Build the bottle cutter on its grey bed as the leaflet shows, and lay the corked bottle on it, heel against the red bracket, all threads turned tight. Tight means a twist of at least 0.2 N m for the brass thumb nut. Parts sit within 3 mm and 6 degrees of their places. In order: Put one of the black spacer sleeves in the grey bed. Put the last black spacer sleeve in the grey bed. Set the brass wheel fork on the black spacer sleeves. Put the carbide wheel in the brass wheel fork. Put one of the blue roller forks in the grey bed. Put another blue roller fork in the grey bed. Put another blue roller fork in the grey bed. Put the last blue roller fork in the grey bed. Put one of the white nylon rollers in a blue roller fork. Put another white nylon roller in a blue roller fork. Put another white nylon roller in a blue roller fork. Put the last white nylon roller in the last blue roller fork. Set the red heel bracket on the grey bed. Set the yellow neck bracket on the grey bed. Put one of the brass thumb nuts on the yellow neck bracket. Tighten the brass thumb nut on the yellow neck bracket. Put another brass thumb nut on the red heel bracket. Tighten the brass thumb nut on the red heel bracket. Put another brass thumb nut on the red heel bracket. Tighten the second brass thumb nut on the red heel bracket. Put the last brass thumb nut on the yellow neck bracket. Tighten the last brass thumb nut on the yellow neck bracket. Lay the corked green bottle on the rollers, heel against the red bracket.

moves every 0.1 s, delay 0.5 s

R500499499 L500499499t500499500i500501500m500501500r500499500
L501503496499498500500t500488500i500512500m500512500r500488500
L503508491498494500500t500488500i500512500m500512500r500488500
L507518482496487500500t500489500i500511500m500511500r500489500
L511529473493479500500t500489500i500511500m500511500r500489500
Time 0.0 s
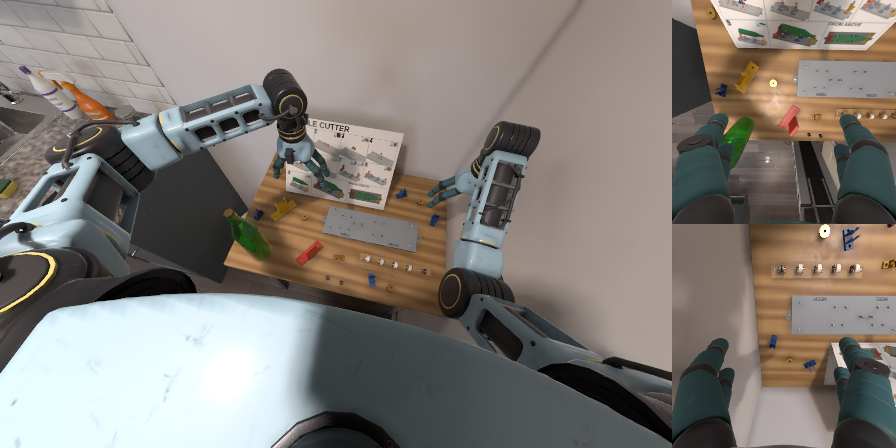C564 R584634334500600500402500522112t519434631i519566631m481566631r481434631e562604265 L477621350500600500598500478112t519566631i519434631m481434631r481566631e412567310

L515541464490471500500t500489500i500511500m500511500r500489500
L517550456487465499500t500489500i500511500m500511500r500489500
L518556451486461497500t500489500i500511500m500511500r500489500
R500500498 L519559449486459496500t500489500i500511500m500511500r500489500
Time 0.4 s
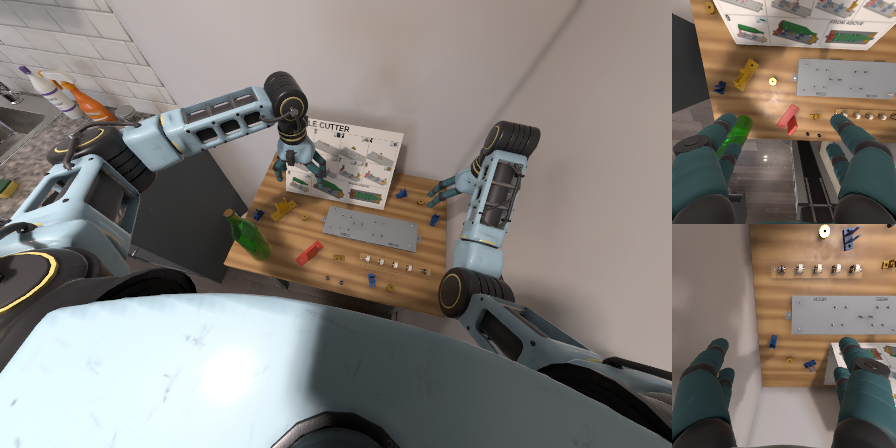C564 R584634334500600500402500522112t519434631i519566631m481566631r481434631e562604265 L478622348500600498598500481095t519555631i519444631m481444631r481556631e412567310

L518561448486458494500t500489500i500511500m500511500r500489500
L517561449487457493500t500488500i500512500m500512500r500488500
L516561449488457491500t500488500i500512500m500512500r500488500
L515561449489457489500t500494500i500511500m500511500r500489500
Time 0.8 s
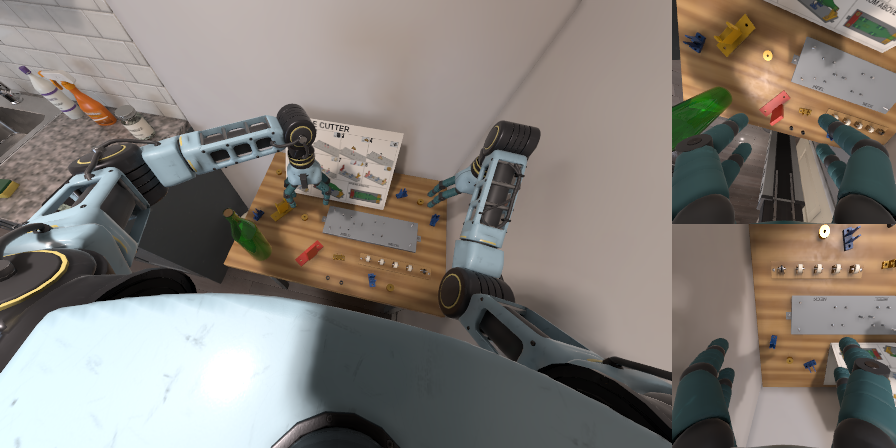C564 R584634334500600500402500522112t519434631i519566631m481566631r481434631e562604265 L482636337503599487599499514069t519542631i519456631m481456631r481544631e413574308

L514561450490458488500t500496499i500506499m500506499r500494499
L513560451492459487500t500497499i500503499m500503499r500497499
L511555457494464488500t500494499i500507498m500507498r500493498
L509548464496470490500t500500501i500501500m500501500r500499500
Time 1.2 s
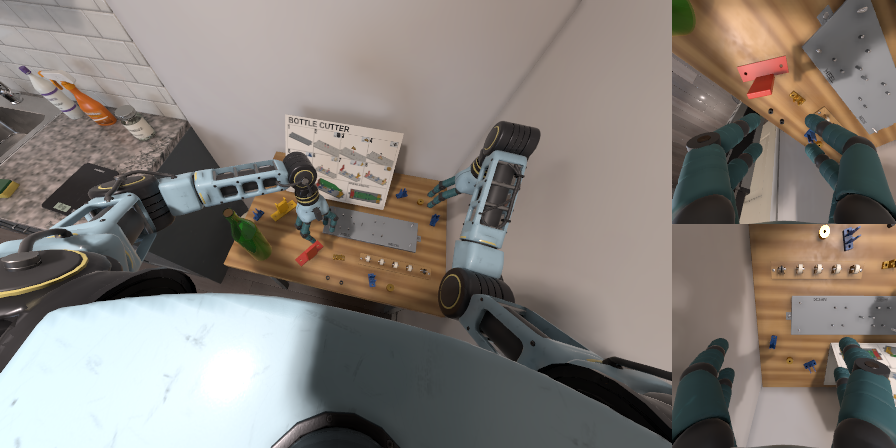C564 R584634334500600500402500522112t519434631i519566631m481566631r481434631e562604265 L489656321517596477582499558042t519527632i519469632m481469632r481531632e413584301

L506537474498479493500t500498499i500506499m500506499r500494499
L503525483499486495500t500502500i500499501m500499501r500501501
L501515491
hold
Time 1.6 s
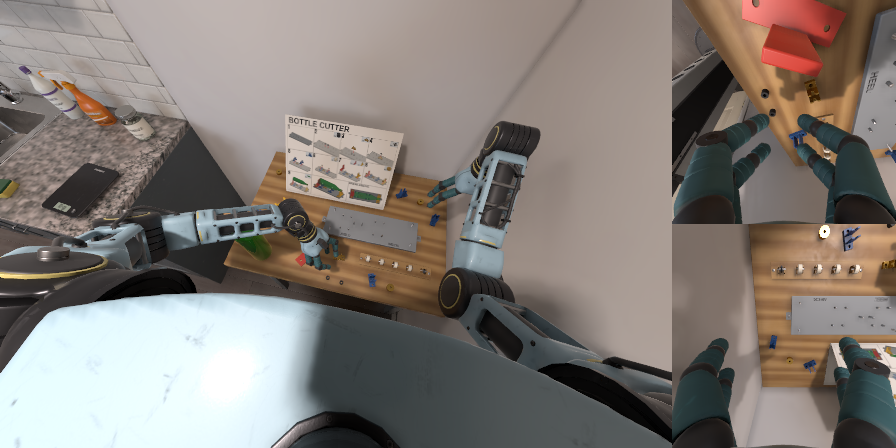C563 R584634334500600500402500522112t519434631i519566631m481566631r481434631e562604265 L494676305539590479547500588027t519521631i519477631m481477631r481523631e409593290

hold
hold
hold
hold
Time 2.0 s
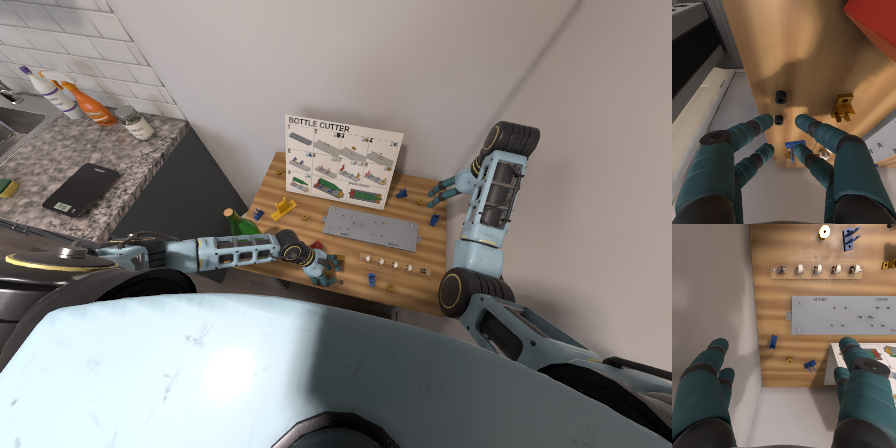C563 R584634335500600500402500522112t519434631i519566631m481566631r481434631e562604266 L496687297550586487525500597023t519520630i519481631m481481631r481519631e408599281

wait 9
L501502498
L501506498
L501511498
L500515498
L500514498
L500511498
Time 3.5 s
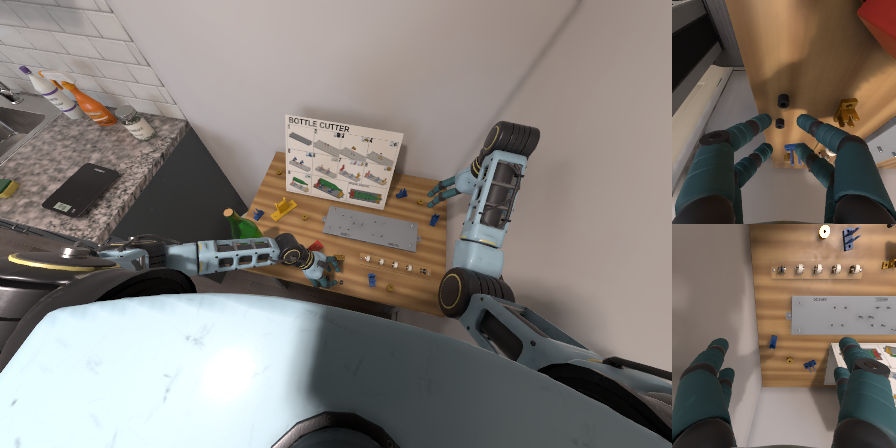C563 R584634334500600500402500522112t519434631i519566631m481566631r481434631e562604265 L496689297551585488523500597025t519521631i519479631m481479631r481521631e409600279

L500507499
hold
hold
hold
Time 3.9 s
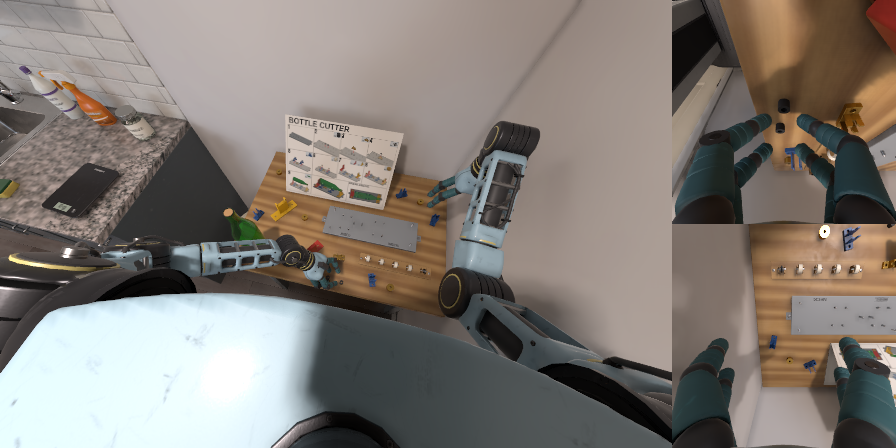C563 R584634334500600500402500522112t519434631i519566631m481566631r481434631e562604265 L496692297551585488523500597025t519521631i519479631m481479631r481521631e410601279

Lt500496500i500505500m500505500r500495500
hold
Lt500496500i500505500m500505500r500494500
Lt500496500i500506500m500505500r500495500
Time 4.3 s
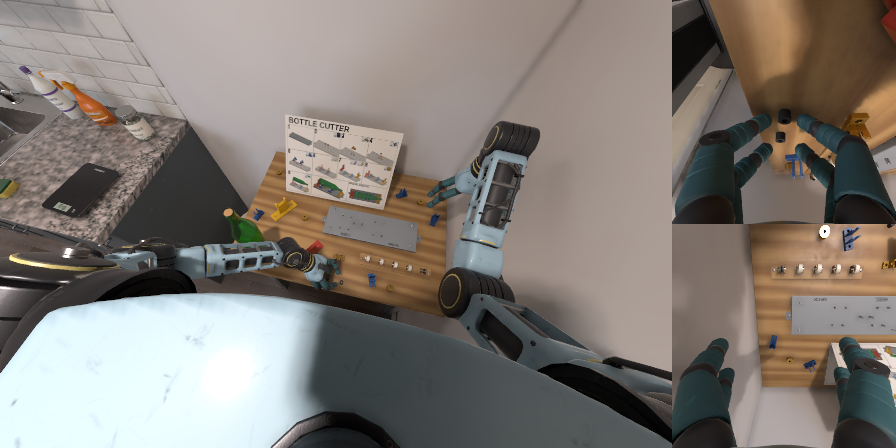C563 R584634334500600500402500522112t519434631i519566631m481566631r481434631e562604266 L496695296551585488523500597025t519521631i519480631m481479631r481521631e412602279

Lt500496501i500506500m500505500r500495500
Lt500496501i500506500r500497500
Lt500498499i500506498m500505498r500495498
Lt500494497i500512496m500510496r500490496
Lt500496498i500507497m500506498r500494498
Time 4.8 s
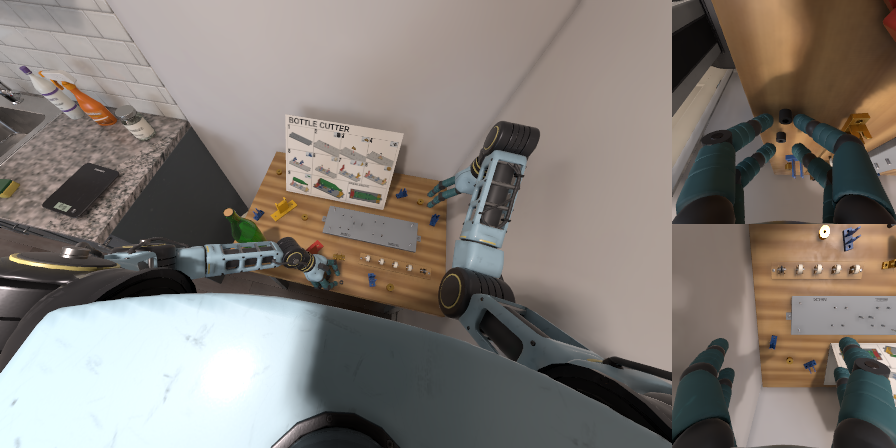C563 R584634335500600500402500522112t519434631i519566631m481566631r481434631e562604266 L496695296551585488523500597019t519517631i519482631m481484631r481516631e412602279

L501497500500499500500t500495498i500509497m500506498r500493498
L502492503500497500500t500492498i500513496m500508497r500491497
L505483510500493500500t500494498i500511496m500506497r500493497
L509475519500487500500t500497499i500506498m500502499r500498499
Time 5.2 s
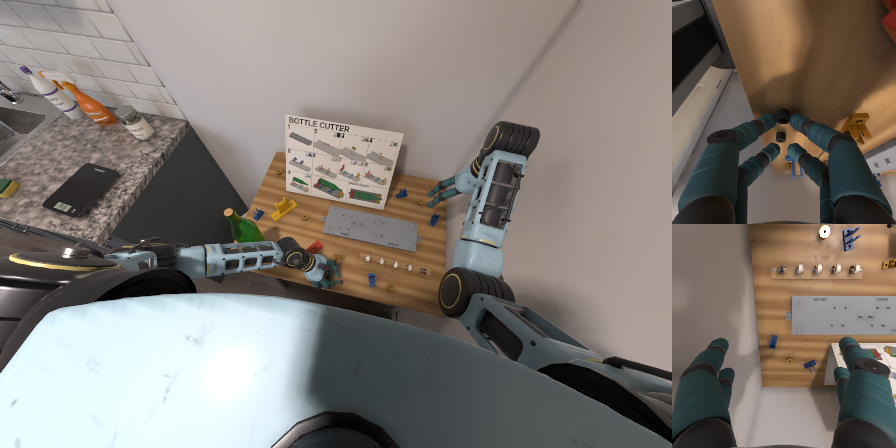C563 R584634335500600500402500522112t519434631i519566631m481566631r481434631e562604266 L496694297551585488523500597012t519513631i519485632m481489631r481511631e412602279

L515468532500480500500t500498499i500505498m500501500r500499500
L521464544500473500500r500499500
L526467555501467500500
L529473563501464500500e527512504
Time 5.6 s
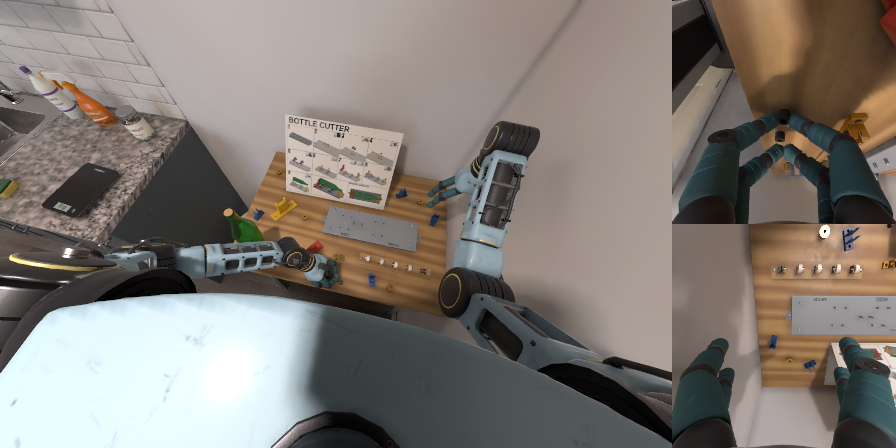C563 R584634335500600500402500522112t519434631i519566631m481566631r481434631e562604266 L497694297551585488522500598009t519512630i519487631m481494629r481506629e412602279

L531484569501462500500e540516506
L532493572501462500500e551516508
L531503571501462500500e560515509
L529509566501464500500
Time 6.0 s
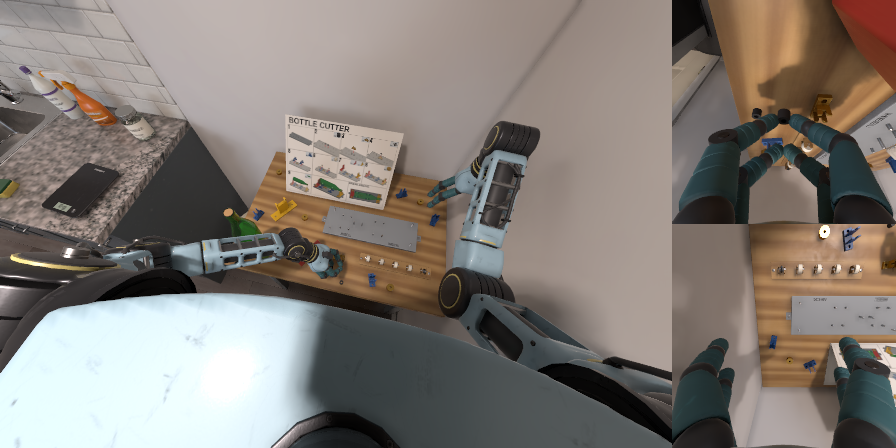C563 R584634334500600500402500522112t519434631i519566631m481566631r481434631e562604266 L501685306552585498503501600009t519512631i519487631m481493630r481507630e411602279

L525514555501469500500
L520515543501475500500i500504498r500499499
L513513527501484500500
L507510514501491501500
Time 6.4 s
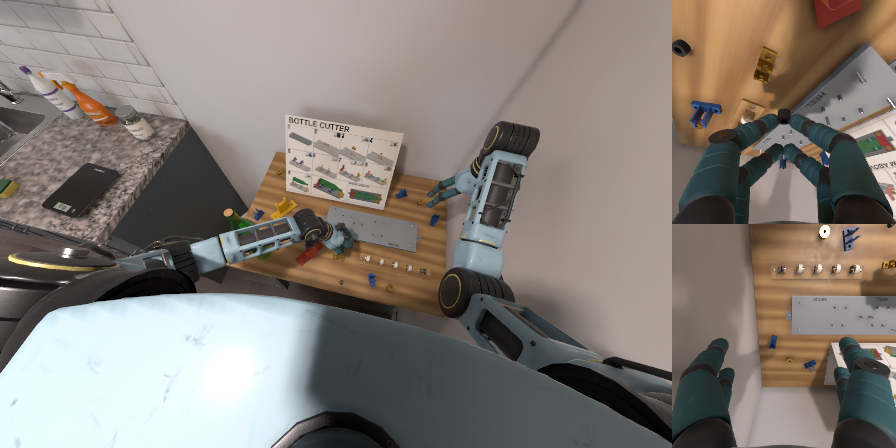C563 R584634334500600500402500522112t519434631i519566631m481566631r481434631e562604265 L510679328548586519464500593009t519513631i519487631m481493630r481507630e422606280

Lt500496499i500506498m500502499r500498499
R499499499 L500503501i500507498m500504499r500496499
L500501499500499500500t500497499i500505498m500502499r500498499
L500500499
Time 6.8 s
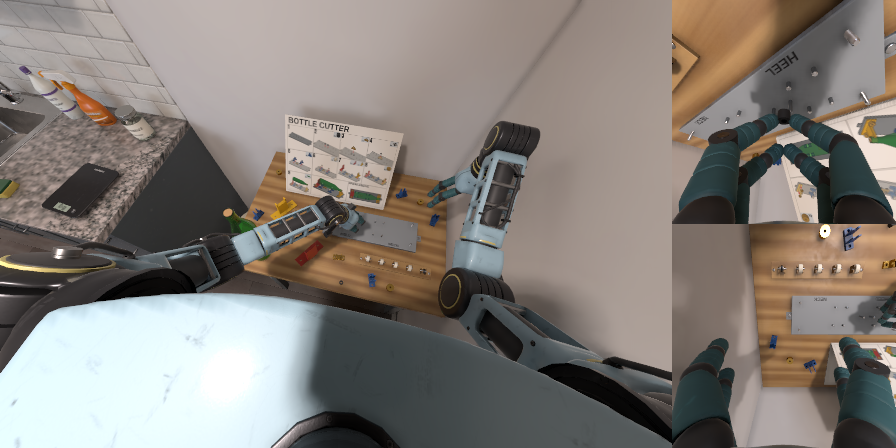C564 R584634334500600500402500522112t519434631i519566631m481566631r481434631e561604265 L518682348539585534433501574010t519513631i519487631m481493630r481507630e441609284

hold
hold
hold
L500500499501500500500
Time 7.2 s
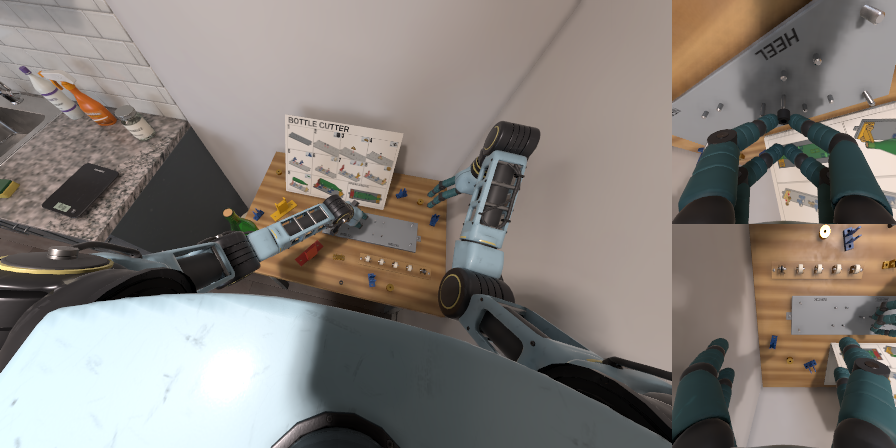C563 R584634334500600500402500522112t519434631i519566631m481566631r481434631e561604265 L520685352536585538427500569009t519512631i519487631m481493630r481507630e447608285

hold
L500502499
L499503498
L499504499
L499505499
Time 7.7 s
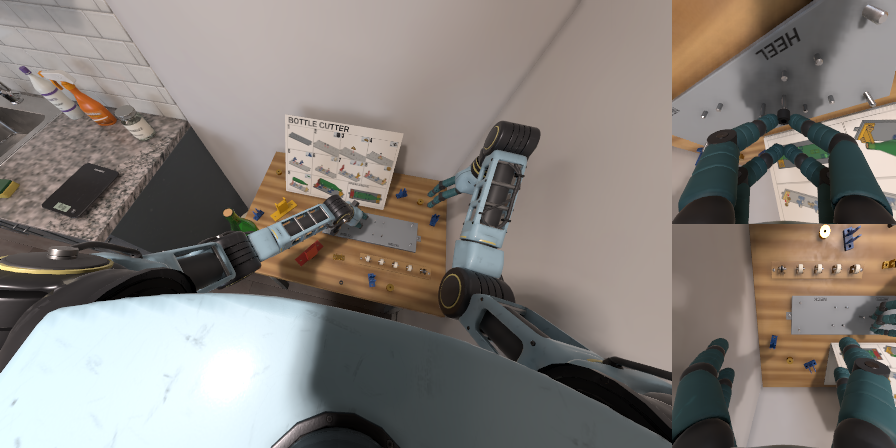C563 R584634334500600500402500522112t519434631i519566631m481566631r481434631e561604265 L520685352536585538427500568009t519512631i519487631m481493630r481507630e448608285

L499507499
L499509499
L500510499
L500510499
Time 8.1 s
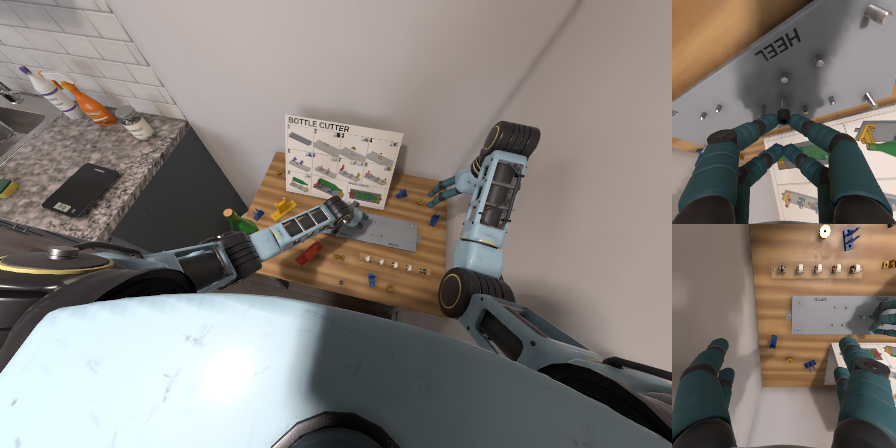C563 R584634334500600500402500522112t519434631i519566631m481566631r481434631e561604265 L520686352536585539427499568009t519512631i519487631m481493630r481507630e448608284

L500508499
L499505499
hold
hold
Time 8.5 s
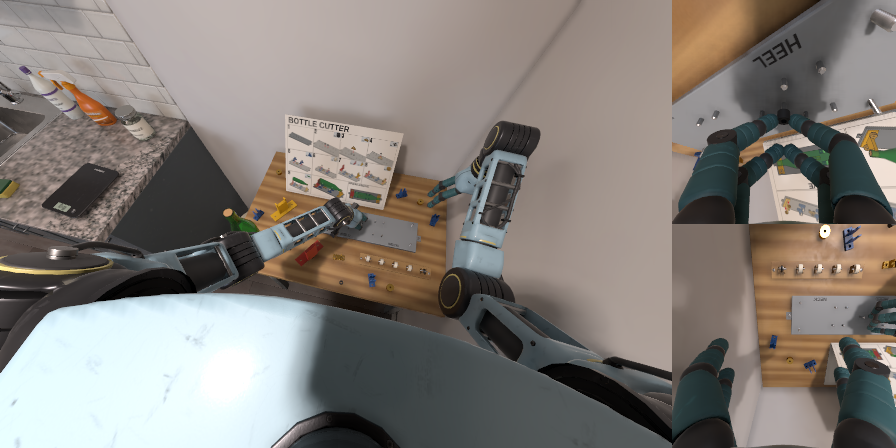C563 R584634334500600500402500522112t519434631i519566631m481566631r481434631e561604265 L520689352536585539427500568009t519512631i519487631m481493630r481507630e449608285

hold
hold
hold
hold
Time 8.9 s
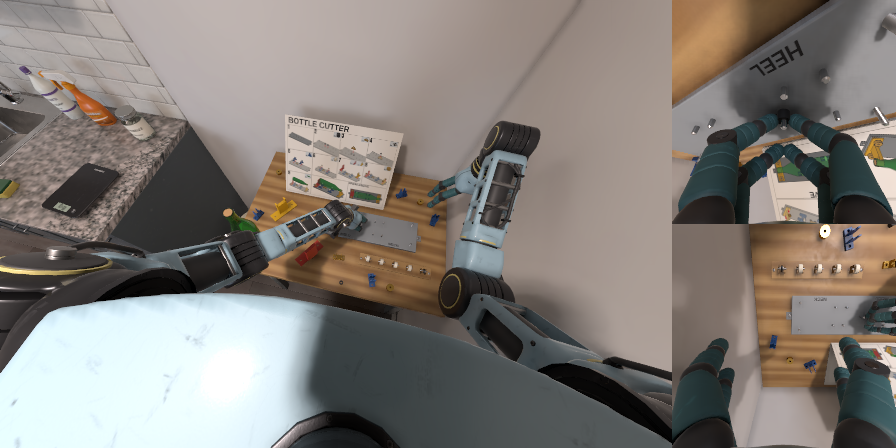C563 R584634334500600500402500522112t519434631i519566631m481566631r481434631e561604265 L520691352536585539427499568009t519512631i519487631m481493630r481507630e452607285

hold
L499500498
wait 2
Lt500498500i500502500m500501500r500499500
Lt500499500i500499500m500499500r500499500
L499500499t500502500i500498500m500498500r500502500
Lt500505500i500496500m500496500r500504500
Lt500509500i500491500m500489500r500511500
Lt500510500i500490500m500489501r500511501
Lt500509500i500490501r500509501
Li500492501m500495501
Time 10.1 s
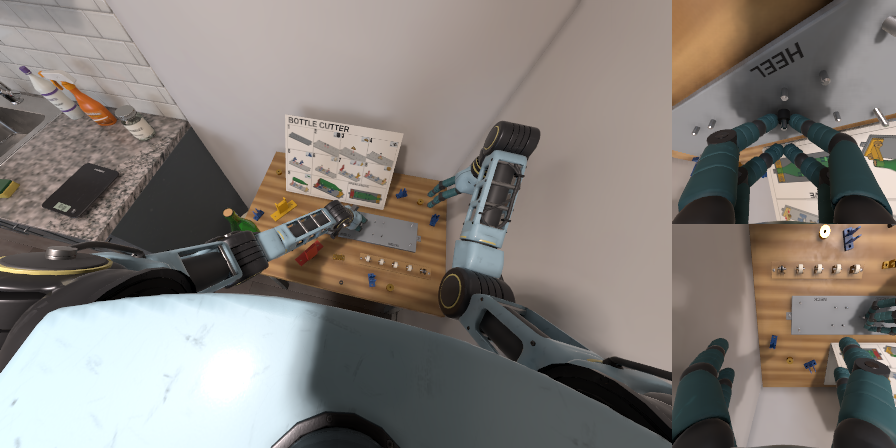C563 R584634334500600500402500522112t519434631i519566631m481566631r481434631e561604265 L520692352536585539427499568010t518513631i519486631m481492630r481507630e452607285

L499498499t500503500
L500494499t500499500i500500501m500501500r500499500
L501488496499500500500t500494499i500509498m500508498r500493498
L502478491498500502500t500490497i500516495m500514495r500487495e487501500
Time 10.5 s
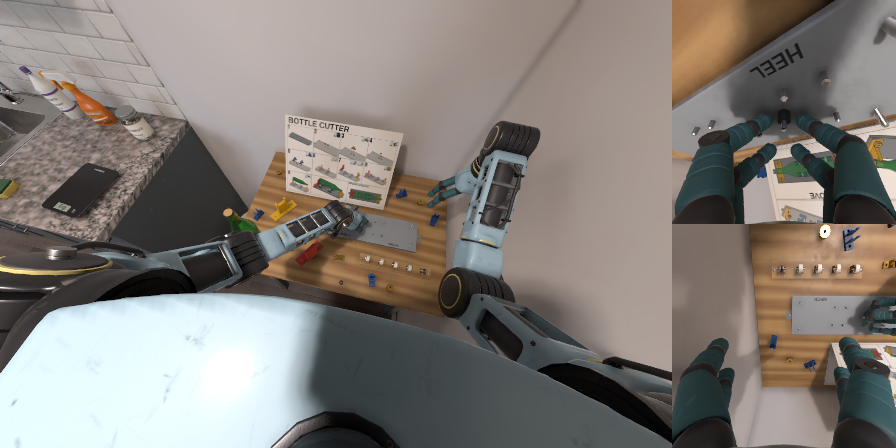C563 R584634334500600500402500522112t519434631i519566631m481566631r481434631e561604265 L520692352535585539427499568026t518521631i519479630m481483630r481517630e452607285

L503469482495500505500t500489497i500517495m500514495r500486495e481499505
L506460471492500508500t500501502i500496502m500492502r500507502e480494513
L509453461488500511500t500505503e483487523
L511449451485500513500e490479532
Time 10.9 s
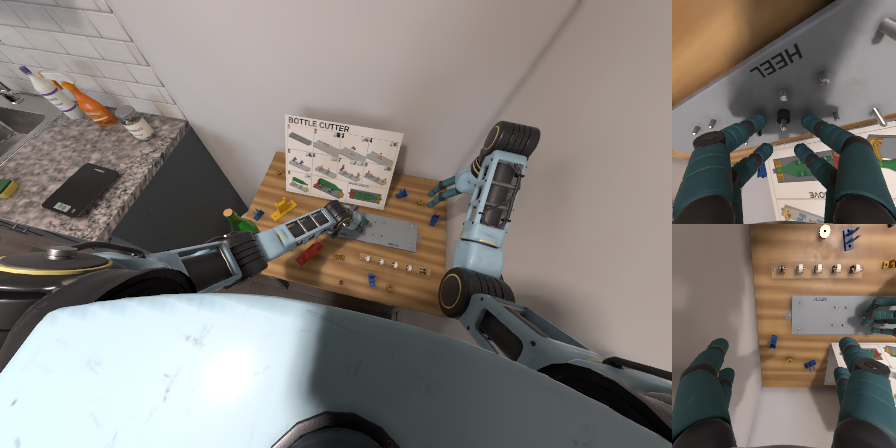C563 R584634334500600500402500522112t519434631i519566631m481566631r481434631e561604265 L520691352535585538427500568033t518524631i519476631m481481631r481519631e451607285

L512448445483500516500m500495501e501477533
L511448442482500517500e513480526
L510450444482501517500
L510454448483501516500
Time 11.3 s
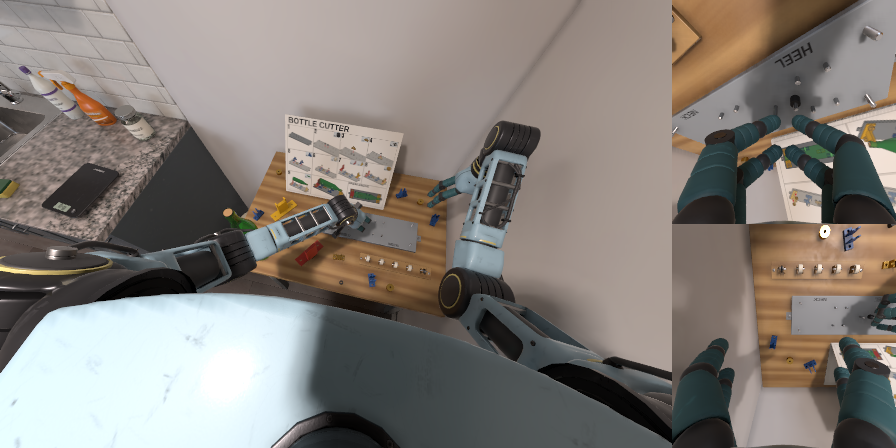C563 R584634334500600500402500522112t519434631i519566631m481566631r481434631e562604265 L522681346531589534427499568015t518517630i519486629m481487629r481512629e446608286

L509461457486501513500
L507470467489500510500
L504481479492500507500e515493506
L502490488e509494506
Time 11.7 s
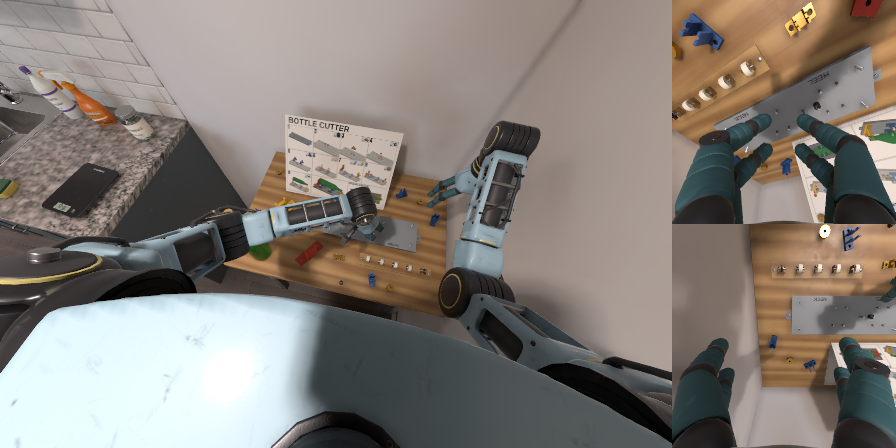C564 R584634334500600500402500522112t519434631i519566631m481566631r481434631e561604265 L525664329515597518427499568025t518521631i519479631m481479631r481520631e444602294

hold
hold
L499498499500500500500
hold
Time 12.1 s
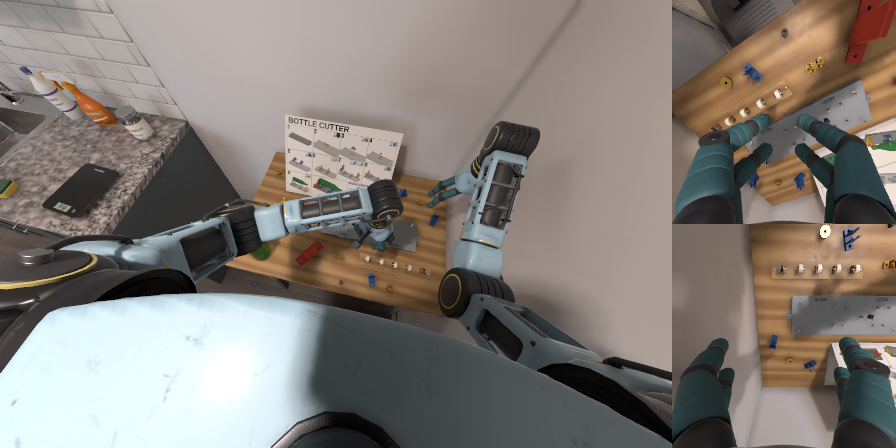C563 R584634334500600500402500522112t519434631i519566631m481566631r481434631e561604265 L527653315502600503427499568026t518521631i519479631m481479631r481520631e451599297

L499499499
B500500501
B500501507
B500503518
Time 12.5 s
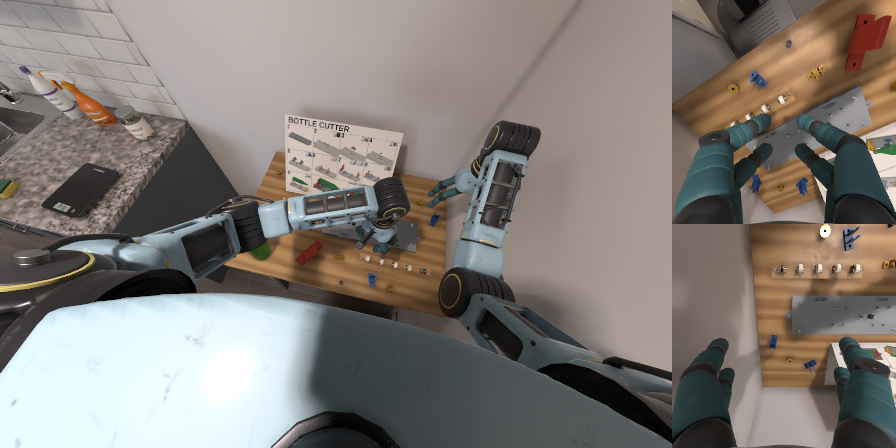C564 R584634334500600500402500522112t519434631i519566631m481566631r481434631e561604265 L528651313499600500427499568026t518521631i519479631m481479631r481520631e453598298

B499505532
B498506545
B498508556
B498510564
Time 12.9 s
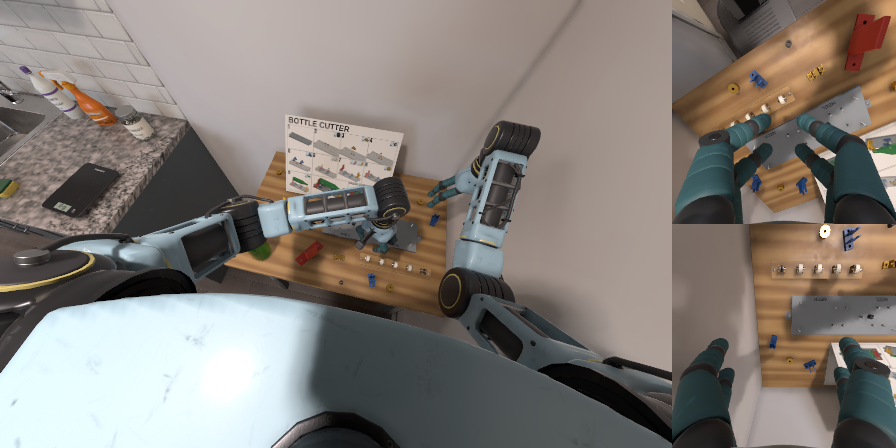C563 R584634334500600500402500522112t519434631i519566631m481566631r481434631e561604265 L528651313500600501427499568026t518521631i519479631m481479631r481520631e453598298

B498511571
B498511575
B497511577
B497511575
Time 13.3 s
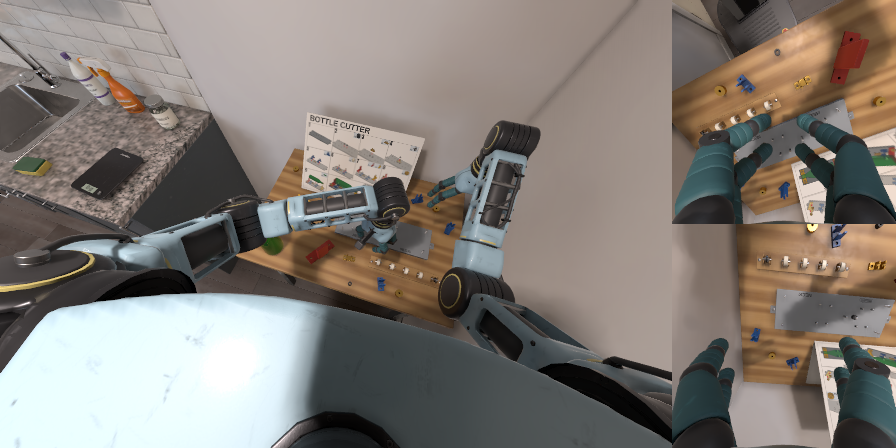C564 R584634334500600500402500522112t519434631i519566631m481566631r481434631e562604264 L527651313499600501427499568026t518521631i519479631m481479631r481520631e454598299

B498510572
B498509565
B498508557
B499507547
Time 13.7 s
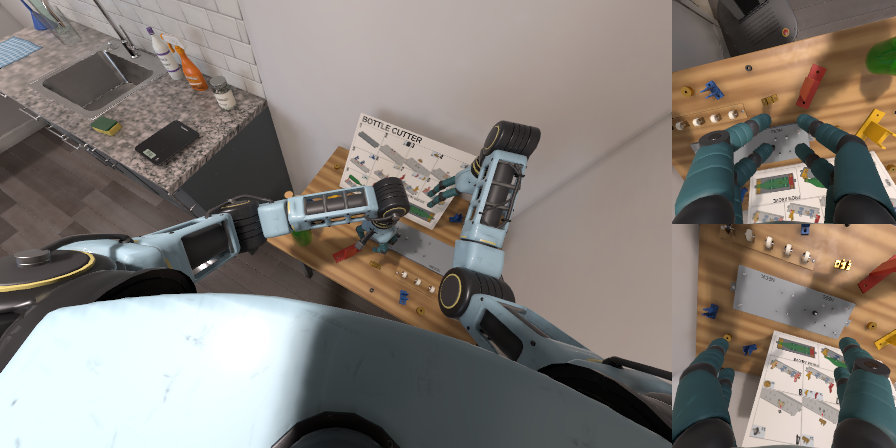C564 R584634334500600500402500522112t519434631i519566631m481566631r481434631e563604263 L528651313500600501427499568026t518521631i519479631m481479631r481520631e456598299

B499505535
B499503521
hold
hold
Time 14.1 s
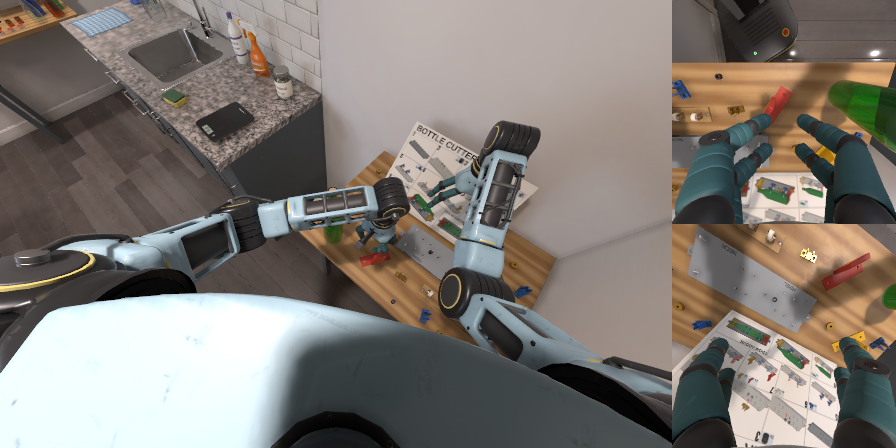C564 R584633334500600500402500522112t519434631i519566631m481566631r481434631e563604264 L528651313500600501427499568026t518521631i519479631m481479631r481520631e455598299

hold
hold
hold
hold
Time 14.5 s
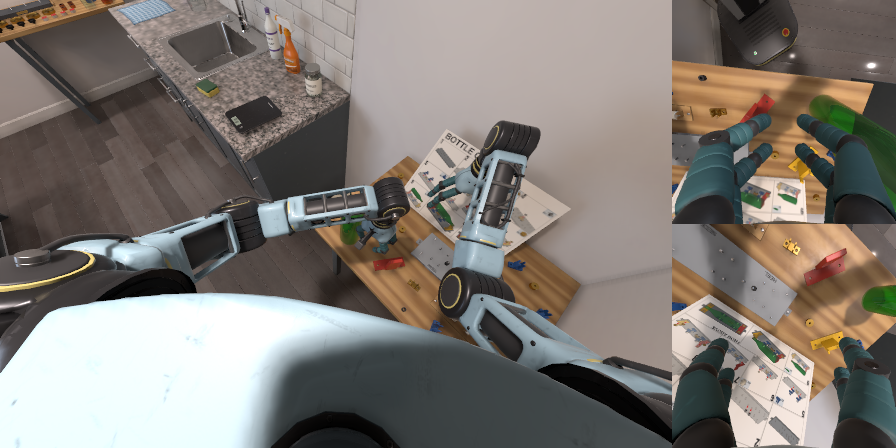C564 R584633334500600500402500522112t519434631i519566631m481566631r481434631e562604265 L528651313500600501427499568026t518521631i519479631m481479631r481520631e454598298

R497503494500497500500t500507500i500493500m500493500r500507500
R496508487500493500500t500512500i500488500m500488500r500512500
R493517476500487500500t500511500i500489500m500489500r500511500
R490524466500481500500t500511499i500489499m500489499r500511499
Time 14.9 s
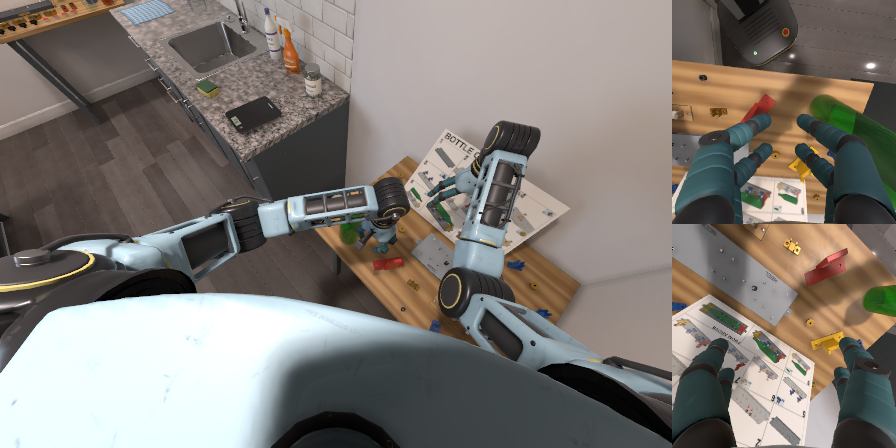C563 R584634334500600500402500522112t519434631i519566631m481566631r481434631e561604265 L528651313500600501427499568026t518521631i519479631m481479631r481520631e452598298

R486533456500474500500t500511500i500489500m500489500r500511500
R483538449500469500500t500511500i500489500m500489500r500511500
R481542445500466500500t500512500i500488500m500488500r500512500
R481544443499466500500t500512500i500489500m500489500r500511500e501515436
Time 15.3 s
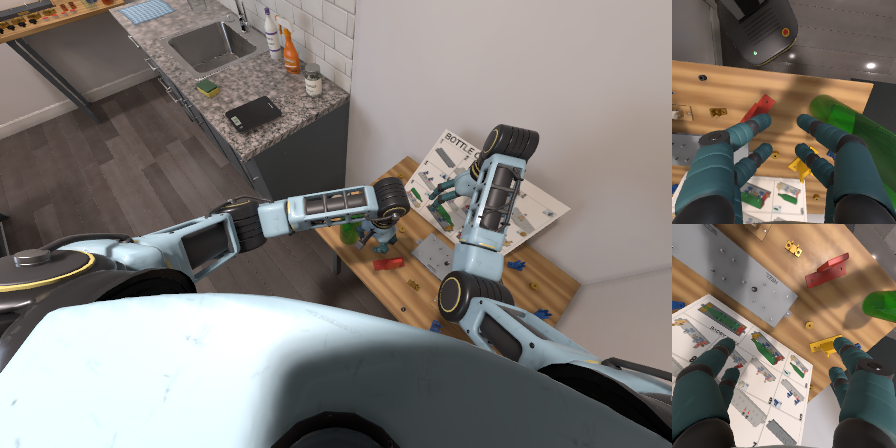C564 R584635332500600500402500518098t519443631i519557632m481557632r481443632e561605264 L528651313500600501427499568026t518521631i519479631m481479631r481520631e453598298

R481544443499466501500t500512500i500489500m500489500r500511500e502509436
R481544444499465501500t500512500i500488500m500488500r500512500e504504437
R481544445499465501500t500512500i500488500m500488500r500512500e507499438
R480544445500465500500t500505500i500488500m500488500r500512500
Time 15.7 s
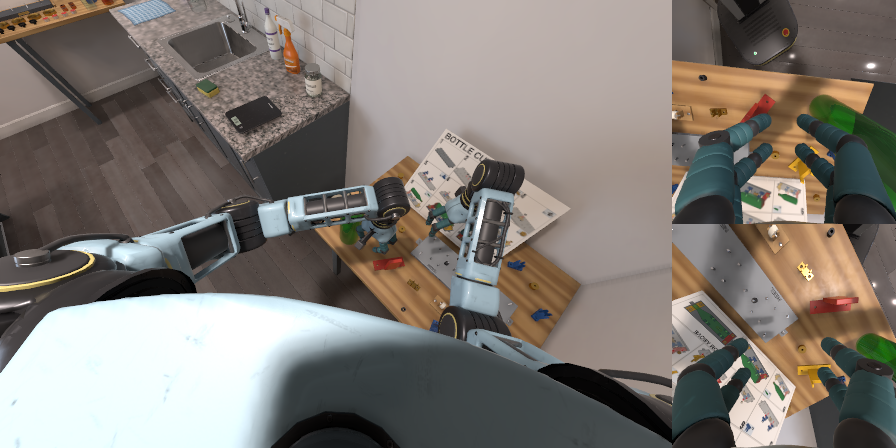C563 R579646319500600501401501489072t519457631i519545631m481545631r481455631e561612250 L528651313500600501427499568026t518521631i519479631m481479631r481520631e453598298

R480544446500465500500t500505500i500494500m500494500r500506500
R479544446500466501500t500501500
R480543448500467501500t500506499i500493498m500493498r500507498e514486456
R480542451500469501500t500501500i500498500m500498500r500502500e512486463
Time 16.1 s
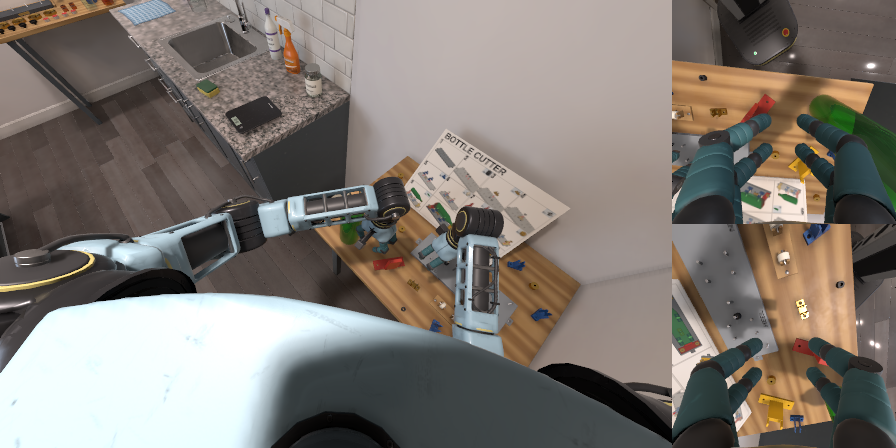C563 R573660301500600500413500452043t519472631i519532631m481532631r481468631e561616228 L528651314500600501427499568026t518521631i519479631m481479631r481520631e453598299

R483538459500473500500t500505499i500493498m500493498r500507498
R486532468500479500500t500499500i500501500m500501500r500499500
R491524478500486500500
R495516487
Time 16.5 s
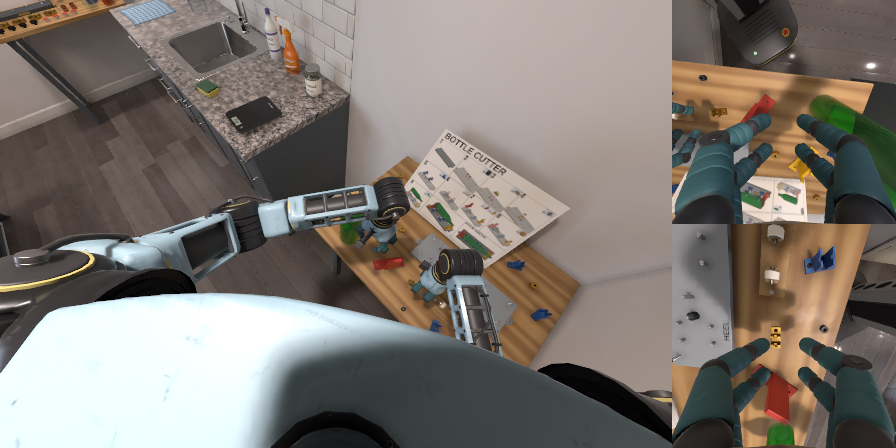C563 R567675284501600500438500422030t519478631i519524631m481524631r481476631e565614210 L528651314500600501427499568026t518521631i519479631m481479631r481520631e453598299

hold
R498504497
hold
R499500499
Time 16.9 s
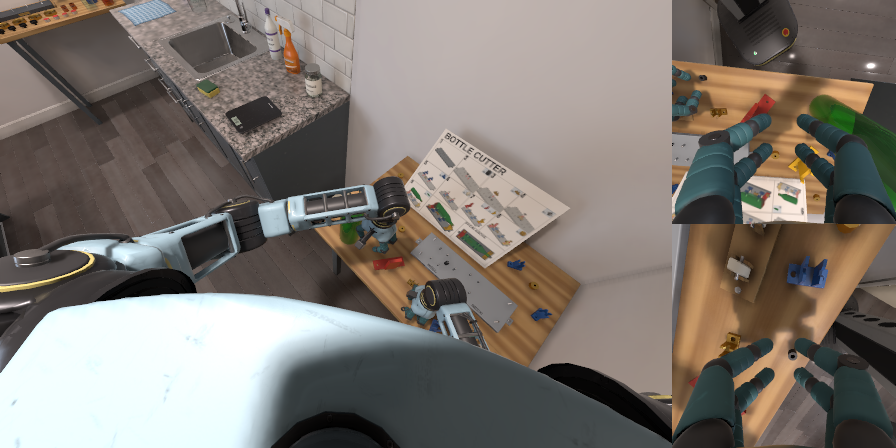C563 R562687272500600500463500407022t519481631i519519630m481519630r481481630e569609199 L528651314500600501427499568026t518521631i519479631m481479631r481520631e453598299

hold
hold
hold
hold
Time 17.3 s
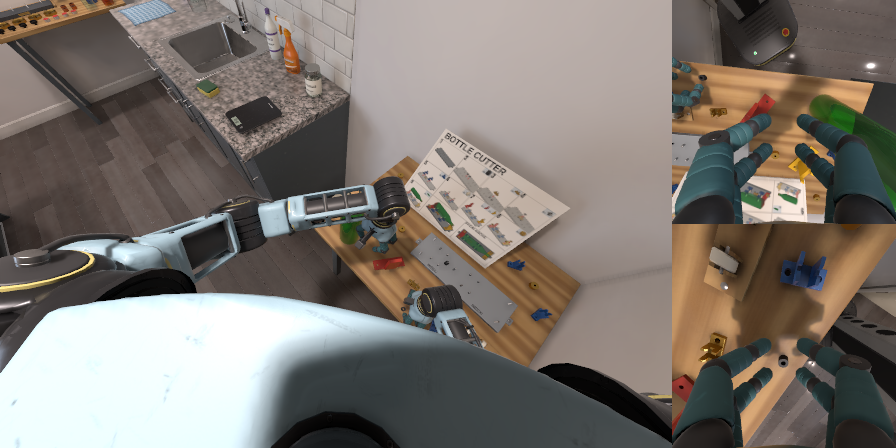C563 R561691269500600500467500406025t519479631i519521631m481521631r481479631e570609198 L528651314500600501427499568026t518521631i519479631m481479631r481520631e453598299

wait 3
R499499499
hold
hold
R499503499500499500500
R499506499
R499511500
R499514500500499500500
R499514500
R499511500
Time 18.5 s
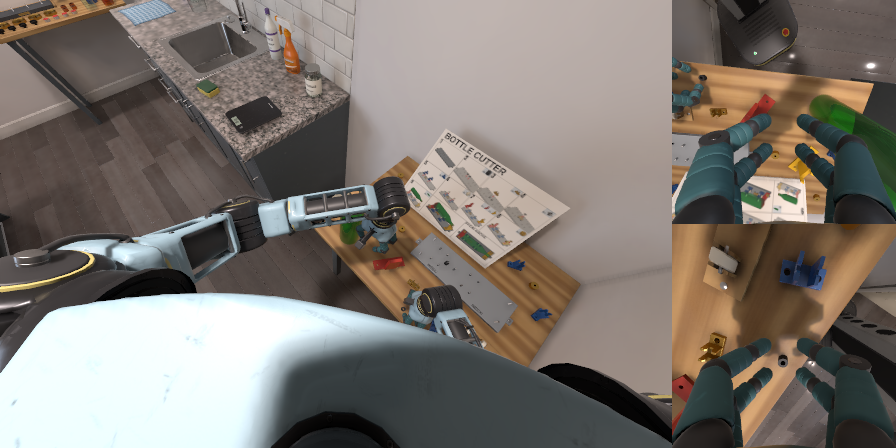C563 R561690269500600500467500406025t519479631i519521631m481521631r481479631e570609198 L528651314500600501427499568026t518521631i519479631m481479631r481520631e453598299

R499507500
hold
hold
hold
